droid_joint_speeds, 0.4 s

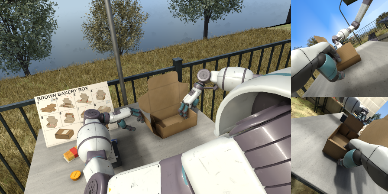R joints 75 37 -61 78 95 -69 -65, 746 -134 22, 0 2 -100, -3 100 2, 8, tips 22 68 149, 29 94 154, 6 99 154. L joints 60 35 -27 66 116 -84 -85, 750 224 83, 0 -60 -80, -1 80 -60, 38, tips 21 -26 153, 30 -90 155, 6 -80 144. Torso joints 490. Base. Camera -52 454 722, 82 -30 -49, -40 -91 -10

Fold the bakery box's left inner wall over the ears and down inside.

[0.00, 0.00, 0.00, 0.00, 0.00, 0.00, 0.00, 1.00, 0.000, 0.000, 0.000, 0.000, 0.000, 0.000, 0.000, 0.000, 0.000, 0.05, 0.00, -0.18, 0.30, -0.23, 0.22, 0.31, 0.65, 0.000, 0.000, 0.000, 0.000, 0.000, 0.000, 0.000, -0.013, 0.013, 0.000, 0.000, 0.000, 0.000]
